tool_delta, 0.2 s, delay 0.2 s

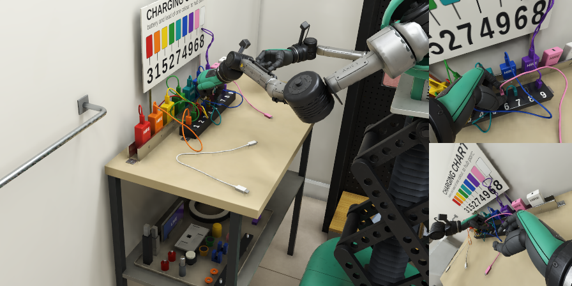R 193 633 1626, -39 21 -90, -92 0 40, 14, tips 15 26 124, 15 67 125, 7 43 74, -10 40 66, -21 39 59. L 17 684 1503, 9 91 41, 94 6 -34, 2, tips 16 -35 124, 16 -59 126, 6 -45 62, -10 -43 56, -22 -42 51. Base. Camera 744, 2 50 87, 100 -4 0

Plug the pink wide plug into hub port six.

R499501500500500500501t500500500i500500500m500500500r500500500l501500499 L494500512499499500498t505462480i508538477m500500500r500500500l500500500 B500500500
